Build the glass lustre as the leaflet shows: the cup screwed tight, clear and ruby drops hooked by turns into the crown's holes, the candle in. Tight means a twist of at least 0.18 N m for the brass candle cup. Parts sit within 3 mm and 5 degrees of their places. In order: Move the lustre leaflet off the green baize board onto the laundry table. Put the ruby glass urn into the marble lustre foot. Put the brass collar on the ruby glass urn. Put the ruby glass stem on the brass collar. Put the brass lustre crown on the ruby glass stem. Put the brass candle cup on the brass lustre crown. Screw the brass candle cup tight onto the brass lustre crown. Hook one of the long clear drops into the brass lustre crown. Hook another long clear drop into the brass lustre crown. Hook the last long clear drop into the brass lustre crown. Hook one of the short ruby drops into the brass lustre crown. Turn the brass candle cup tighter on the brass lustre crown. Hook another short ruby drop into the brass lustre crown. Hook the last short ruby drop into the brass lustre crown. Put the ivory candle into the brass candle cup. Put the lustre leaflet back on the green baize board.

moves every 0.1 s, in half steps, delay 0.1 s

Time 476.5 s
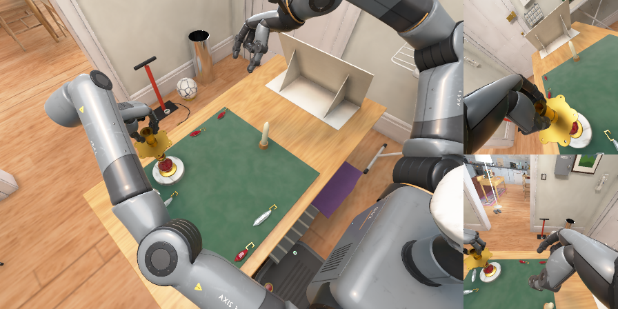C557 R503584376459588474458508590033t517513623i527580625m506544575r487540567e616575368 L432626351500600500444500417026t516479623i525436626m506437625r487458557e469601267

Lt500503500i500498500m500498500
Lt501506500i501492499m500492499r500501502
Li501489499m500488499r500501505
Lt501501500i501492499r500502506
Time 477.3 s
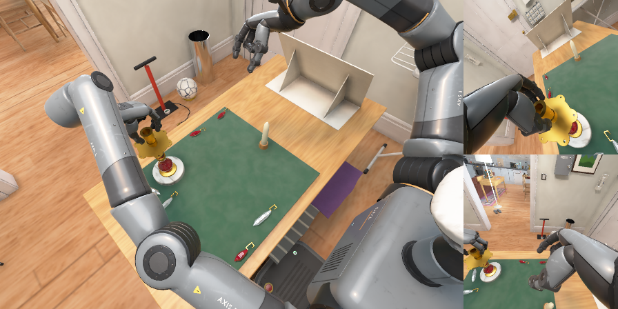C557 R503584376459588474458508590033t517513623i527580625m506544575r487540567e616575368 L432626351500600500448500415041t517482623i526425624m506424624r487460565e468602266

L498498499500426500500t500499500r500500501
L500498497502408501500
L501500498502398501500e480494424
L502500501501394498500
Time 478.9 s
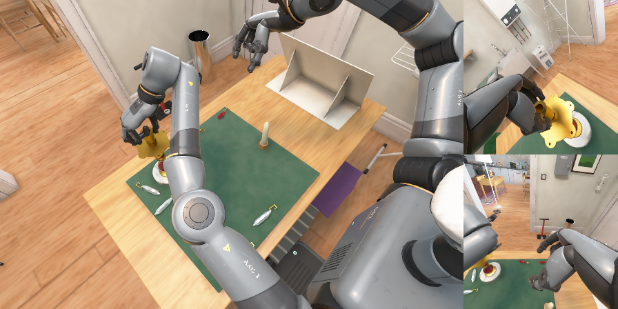C557 R503584376459588474458507590033t517513623i527580625m506544575r487540567e616575368 L430626351500600499582500558038t517480623i526426624m506426624r487460567e480599280

R500498497 Lt500496500i500504500m500505500
Lt500501500i500504500m500504500
Li500504500m500504500
Li500504500m500504500
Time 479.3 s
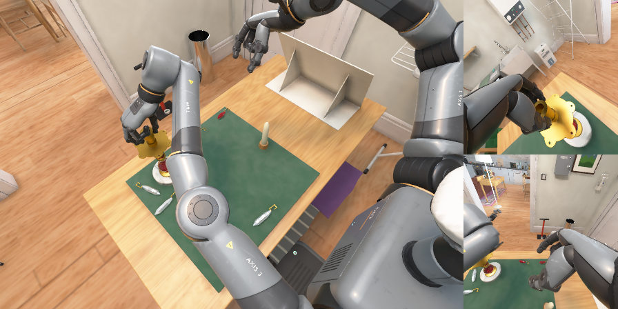C557 R503584376459588474458507590033t517513623i527580625m506544575r487540567e616575368 L430626350500600499580500559032t517480624i526431624m506433624r487460567e482599282

Li500504500m500504500
Li500504500m500504500
Li500504500m500505500
Li500504500m500505500
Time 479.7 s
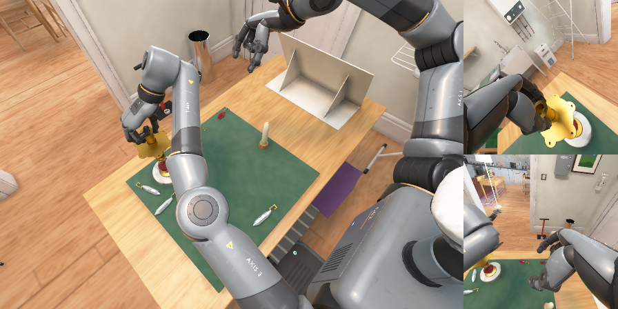C557 R503584376459588474458507590033t517513623i527580625m506544575r487540567e616575368 L430626350500600499580500559028t517481624i525436624m506437624r487460567e482599282

Lt500498500i500499500m500500499
L502500501t500492499i500501499m500501499r500500499
Lt501485498i500504499m500504498r500500497
L500500500500504500500t501483496i499507498m500507497
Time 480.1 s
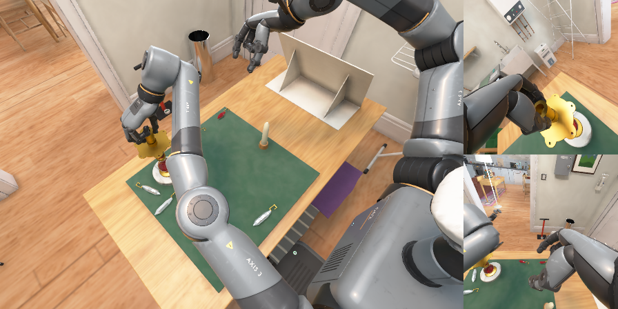C557 R503584376459588474458507590033t517513623i527580625m506544575r487540567e616575368 L431626350500600499581500559026t517479624i525436624m506438624r487460566e482599282

L500500500500522500500i499508498r500500497e472492467
L499502502500546500500t501484497i499509498m500509497r500500497
L499500502500574500500r500500497
L499500502501594498500i499509497r500500497
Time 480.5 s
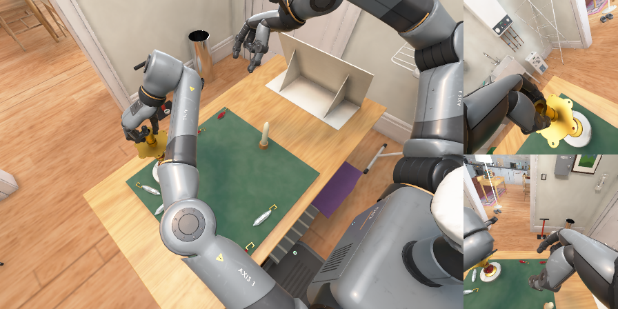C557 R503584376459588474458507590033t517513623i527580625m506544575r487540567e616575368 L431626350500600499592501538024t517477623i525437625m506438624r487460562e476599275

L502500501501604498500r500500497e443502398
L503500502501606498500
L503500502501608498500t501484496r500499498
L504500501501608498500
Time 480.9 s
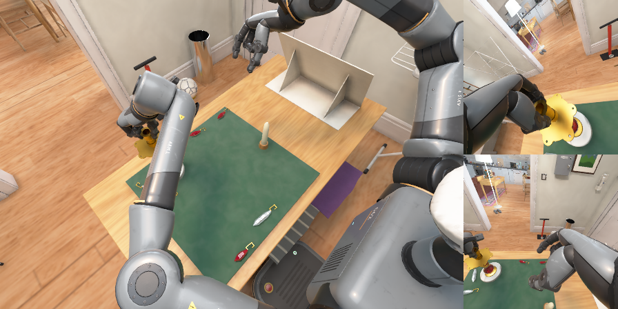C557 R503584376459588474458508590033t517513623i527580625m506544575r487540567e616575368 L431626351500600499593500463024t517477624i525437624m506439625r487460559e464599255

L504500501501606498500e484514450
L504500501501606498500r500499499
L506500499501606498500
L504500498501606498500
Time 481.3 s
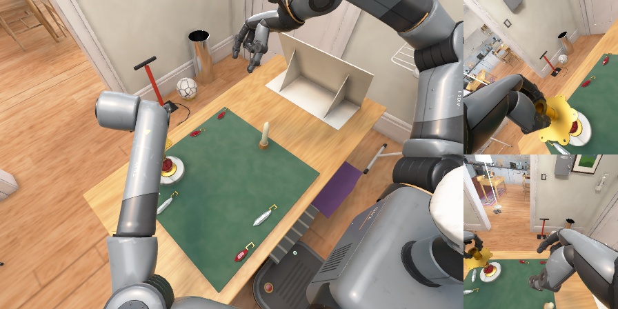C557 R503584376459588474458508590033t517513623i527580625m506544575r487540567e616575368 L431626351499600498538499408023t517477623i525436625m506438625r487458557e460603245

L504500498501602498500
L504502498500598497500
L504502498500582497500
L504502498498564499500
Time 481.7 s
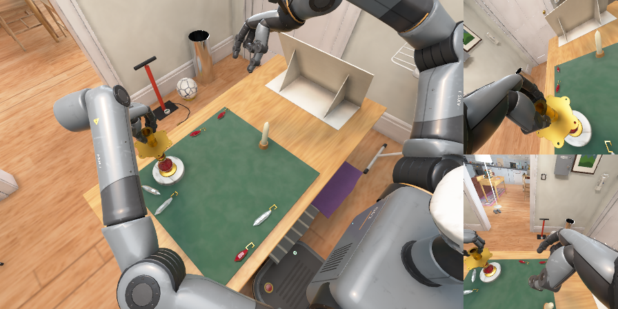C557 R503584376459588474458507590033t517513623i527580625m506544575r487540567e616575368 L432626351500600499465499406023t517477623i525436624m506438625r487458557e462605255

L505502496498538499500
hold
hold
L500502497500500500500
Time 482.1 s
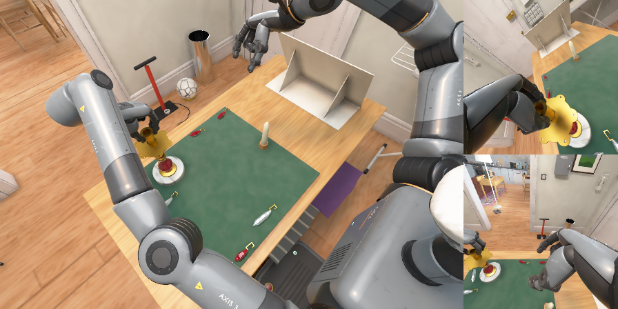C557 R503584376459588474458508590033t517513623i527580625m506544575r487540567e616575368 L432626351500600499445500417024t516477623i525437624m506438625r487458557e469601267

hold
L501502498
hold
L501498498500500500500
hold
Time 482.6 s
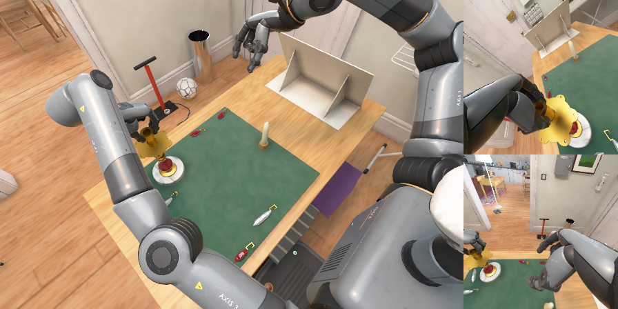C557 R503584376459588474458508590033t517513623i527580625m506544575r487540567e616575368 L432626351500600500444500417023t516477623i525437624m506438625r487458557e469601267

L501500498
hold
L501498498500500500500
hold
hold
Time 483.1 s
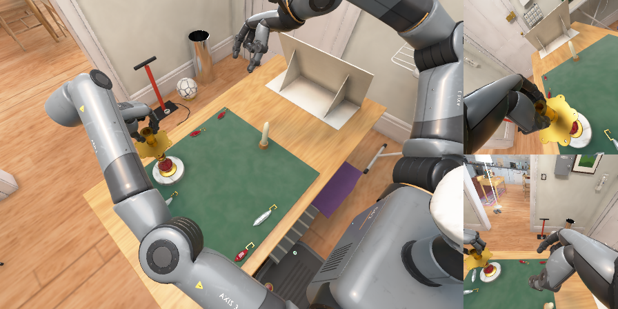C557 R503584376459588474458508590033t517513623i527580625m506544575r487540567e616575368 L432626351500600500444500417024t516477623i525437624m506438625r487458557e470601268

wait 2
Lt502491499i500505499m500505498
Lt500499500i500501500m500501500
Lt500501500i500499500m500499500
Lt500501500i500498500m500498500
Lt500502500i500498500m500498500
Lt500502500i500497500m500498500
Lt500506500i501492500m500489499r500501503
Lt500503500i501492500m500489499r500501505
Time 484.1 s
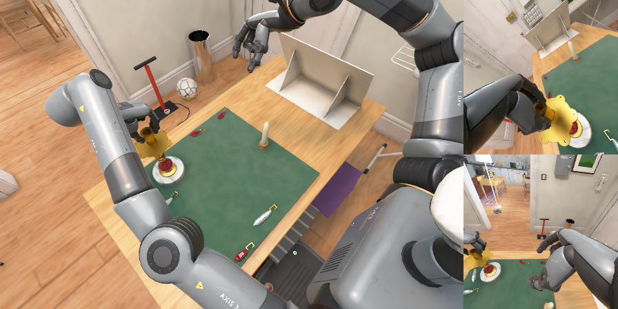C557 R503584376459588474458507590033t517513623i527580625m506544575r487540567e616575368 L432626351500600500444500417030t516481624i525434625m506435625r487458557e470601268

Lt501500500m500492500r500501505
Lt501498500m500498500r500501505
L500500500499488502500t500498500i500499500r500501505
L498498499499466502500
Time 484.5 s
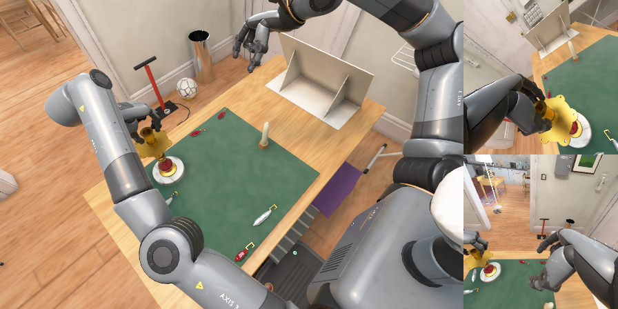C557 R503584376459588474458507590033t517513623i527580625m506544575r487540567e616575368 L432626351500600500444500417041t517482624i526426625m506425625r487459563e470601268

L498498496500442500500t500499500
L500498497501420498500
L500500500500404500500
L502500501500398500500e486488436
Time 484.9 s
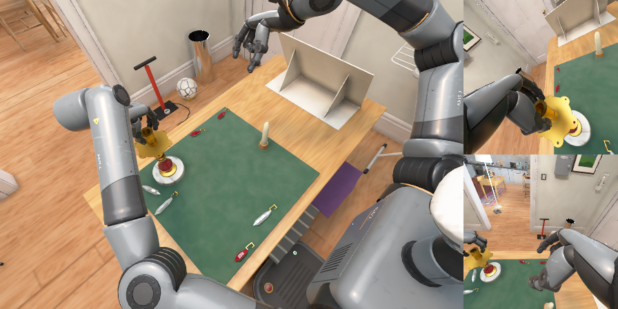C557 R503584376459588474458508590033t517513623i527580625m506544575r487540567e616575368 L432626351500600499482499402040t517481624i526426625m506425624r487460566e462606253

L502498501503394500500
L499498502503394500500
L499500502500394500500
L499500502500394500500
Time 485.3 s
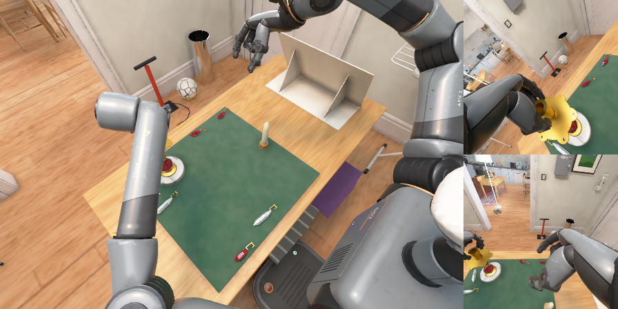C557 R504584376459588474458507590033t517513623i527580625m506544575r487540567e616575368 L431626351500600499556499417040t517481624i526426625m506425624r487460566e460603244

L497500500500392500500
L498500499500392500500e531482576
L501500498497392500500
L500498497497392500500
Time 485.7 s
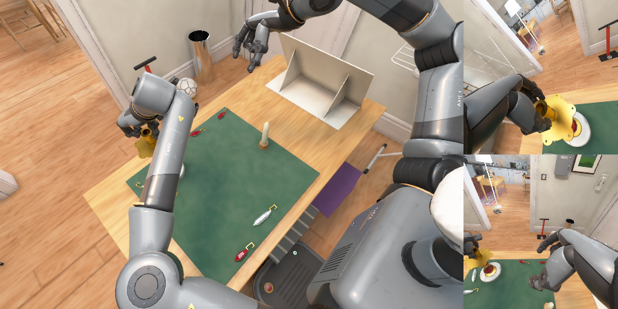C557 R503584376459588474458507590033t517513623i527580625m506544575r487540567e616575368 L431626351501600500598499482040t517481624i526426625m506425624r487460566e464600257

L501500498497400500500
L501500498497422500500
L504502498497448500500t500495500i500504500m500504500
L503502495498474499500i500505500m500505500
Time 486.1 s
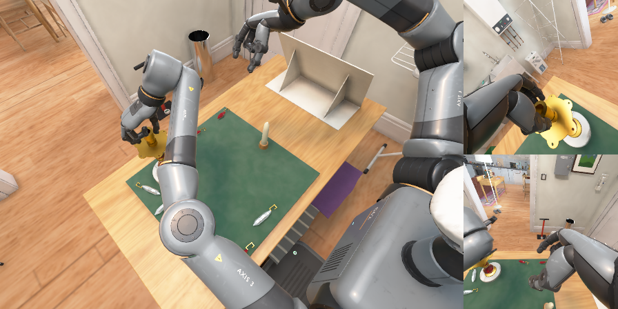C557 R503584376459588474458507590033t517513623i527580625m506544575r487540567e616575368 L430626351500600500587500550040t517481624i526426625m506425624r487460566e477599277

L502500497t500495500i500505500m500505500
Lt500501500i500505500m500505500
Li500505500m500505500
Li500505500m500505500
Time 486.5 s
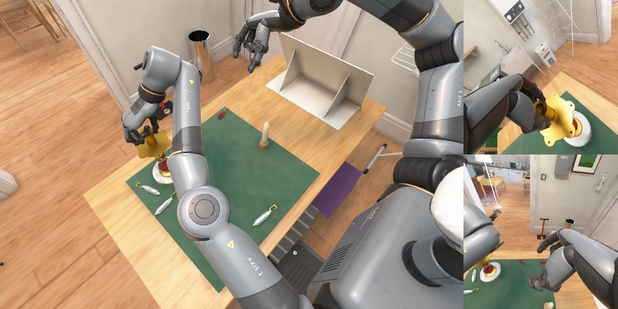C557 R503584376459588474458507590033t517513623i527580625m506544575r487540567e616575368 L431626350500600499580500560031t517478624i525432625m506431624r487460566e482600282

Lt500499500i500505500m500505500
Li500505500m500505500
Li500501500m500505500
Lm500502500
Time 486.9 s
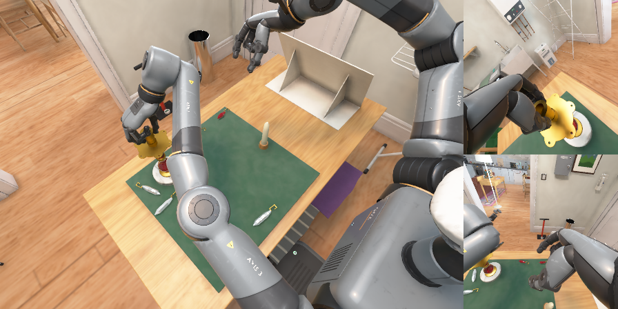C557 R503584376459588474458507590033t517513623i527580625m506544575r487540567e616575368 L431626350500600499580500560027t517480624i525436625m506437625r487460566e482600282

Lt500492499i500504499m500502499
Lt501486497i499507498m500504498r500500497
L500500500500508500500t501486497
L500500500500528500500i499507498m500505498r500500497e463494459
L500500500500554500500r500500497
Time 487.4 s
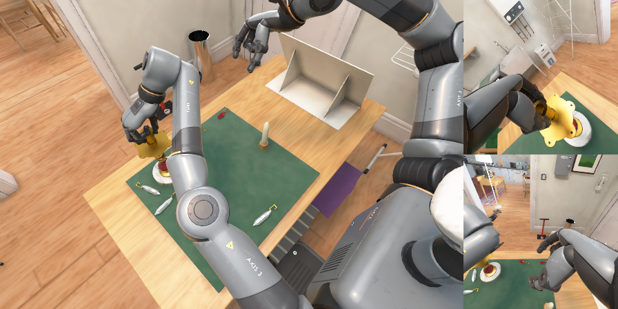C557 R503584376459588474458508590033t517513623i527580625m506544575r487540567e616575368 L431626350500600499582500558024t517478624i525437625m506438625r487460564e481600281

L499500502502582501500i499508498r500500497
L500500503501600498500
L503498502501604498500t501486497i499509497m500506497r500500497e449504402
L503498502501606498500t501484497i499510497m500507497
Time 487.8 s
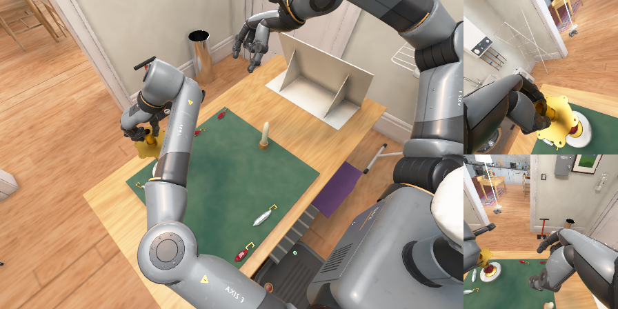C557 R503584376459588474458507590033t517513623i527580625m506544575r487540567e616575368 L431626351500600499600500506024t517478623i525437625m506438625r487460561e468600264

L504498501501608498500r500499497
L504498501501608498500e478512438
L504498501500606500500i499511497r500499499
L506498499501606498500r500499499
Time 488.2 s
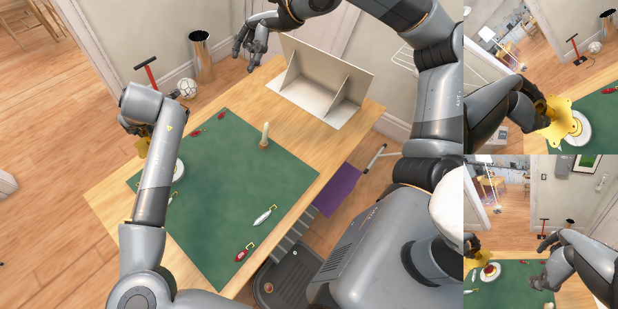C557 R503584376459588474458508590033t517513623i527580625m506544575r487540567e616575368 L431627351500600498574499432024t517477624i525436625m506438625r487459558e461602247

L506498499501606498500
L503500500501604498500
L503500500501600498500
L504500498500594497500
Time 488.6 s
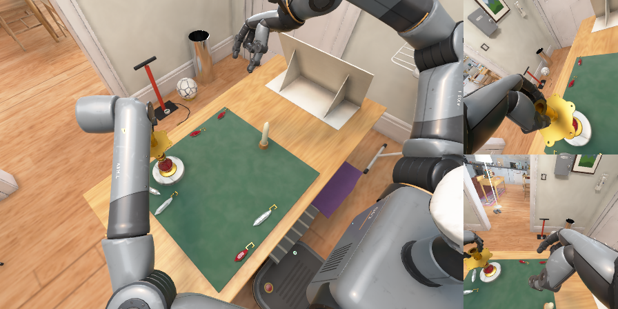C557 R503584376459588474458507590033t517513623i527580625m506544575r487540567e616575368 L432627351499600499504499400024t517477624i525436625m506438625r487458557e460605247

L504500498498578499500
L504500498500558500500
L505500496500530500500
hold
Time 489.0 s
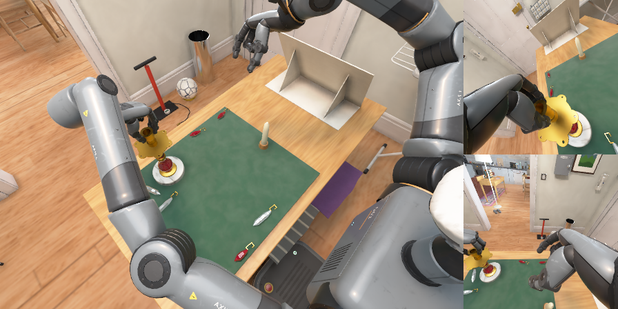C557 R503584376459588474458508590033t517513623i527580625m506544575r487540567e616575368 L432626351500600500448500414024t516477624i525437625m506438625r487458557e467603264

hold
hold
hold
L501498498500500500500
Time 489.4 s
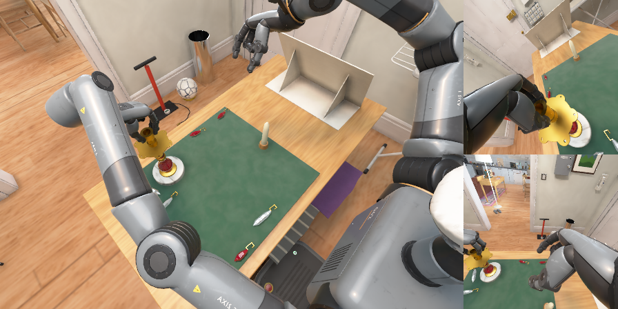C557 R503584376459588474458507590033t517513623i527580625m506544575r487540567e616575368 L432626351500600500445500416024t516477624i525437625m506438625r487458557e468602266

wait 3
Lt502487497i499508497m500506497r500499500
Lt501495499i500503499m500502499
Lt500501500i500499500m500499500r500501500
Lt500501500i500499500m500499500r500501500
